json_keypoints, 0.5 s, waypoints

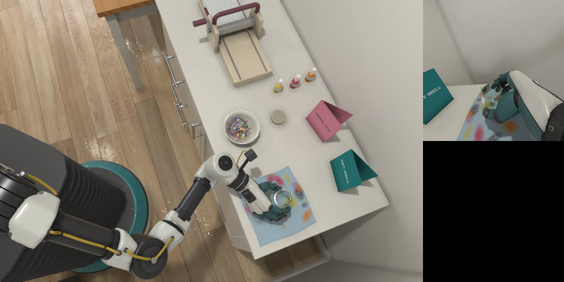R 331 -731 857, 39 -73 -56, -77 -59 22, 51, tips 17 14 124, 21 80 125, 4 80 125, -13 77 121, -28 74 109. Camera 131 -555 1751, 30 10 -95, 42 -91 3
{"arm": {"points": [283.7, -643.6, 924.3, 358.6, -710.2, 849.4, 303.7, -752.1, 865.3], "thumb": [16.6, 14.1, 124.4], "index": [20.8, 79.9, 125.1], "middle": [3.8, 79.9, 125.2], "ring": [-12.6, 76.6, 121.3], "little": [-27.7, 74.0, 109.2]}}

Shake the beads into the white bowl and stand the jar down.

{"arm": {"points": [284.0, -643.8, 912.3, 352.9, -714.5, 838.4, 309.1, -748.0, 851.4], "thumb": [17.8, 49.2, 115.3], "index": [20.8, 61.3, 122.1], "middle": [4.4, 68.1, 123.0], "ring": [-12.3, 73.0, 120.6], "little": [-27.7, 73.9, 109.2]}}
